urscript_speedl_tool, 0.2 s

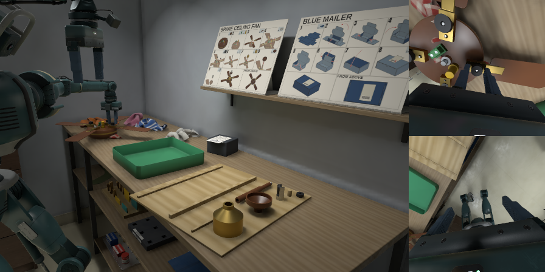R -297 54 771, 0 100 0, -8 0 -100, 110. L -538 380 1685, 1 100 0, 98 -1 -21, 32. Base. Camera 477, 0 26 96, 100 -1 0

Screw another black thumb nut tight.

speedl(in_tool([0.000, 0.000, 0.000, 0.00, 0.00, 0.00]), a=5) # right
rq_move(0) # right
speedl(in_tool([0.000, 0.000, 0.000, -0.01, 0.00, -0.30]), a=5) # left
rq_move(167) # left
set_base([0.000, 0.000, 0.00])
